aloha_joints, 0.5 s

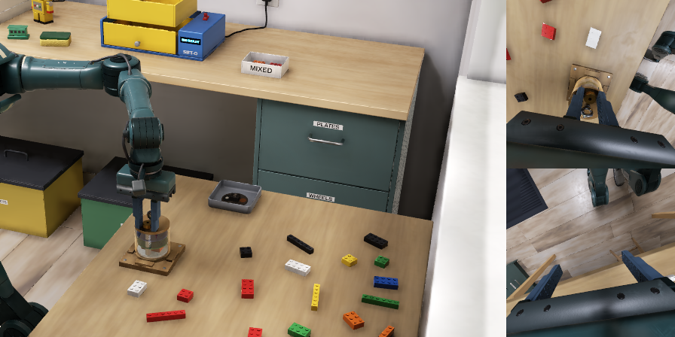R joints 97 64 -83 129 -79 99 -115, 341 -239 165, 0 0 -100, 0 100 0, 110. L joints 94 27 -94 79 -87 89 -29, 537 131 105, 0 0 -100, -98 -17 0, 24. Torso joints 278. Base. Camera 1274 -1007 946, -36 81 -46, 90 43 5
[1.632, 0.473, -1.637, 1.373, -1.511, 1.549, -0.497, 0.22, 1.696, 1.125, -1.446, 2.249, -1.379, 1.720, -1.999, 1.00, 0.278, 0.000, 0.000, 0.000]

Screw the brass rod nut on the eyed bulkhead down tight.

[1.634, 0.474, -1.638, 1.363, -1.511, 1.546, 0.350, 0.22, 1.696, 1.125, -1.446, 2.249, -1.379, 1.720, -1.999, 1.00, 0.278, 0.000, 0.000, 0.000]
